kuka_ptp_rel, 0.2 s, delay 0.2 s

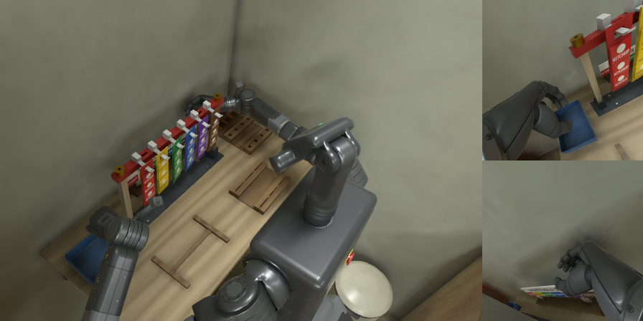R joints 47 40 -22 49 127 -61 -7, 624 -314 180, 5 98 -20, 100 -5 4, 19, tips 15 30 124, 21 64 125, 4 64 126, -12 64 122, -28 66 109. L joints 56 60 -49 132 46 -78 65, 452 200 215, 13 -17 -98, -99 0 -14, 31, tips 15 -23 125, 24 -70 125, 6 -70 125, -10 -40 66, -22 -39 59. Torso joints 262. Base. Camera -53 493 1127, 32 -59 -74, -80 -58 11

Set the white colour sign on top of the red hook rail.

R: PTP_REL {A1 -0.08, A2 0.01, A3 0.03, A4 0.13, A5 0.00, A6 0.07, A7 0.02}
R: GRIP(19.2)
L: PTP_REL {A1 0.00, A2 0.03, A3 0.02, A4 0.09, A5 -0.01, A6 -0.04, A7 0.05}
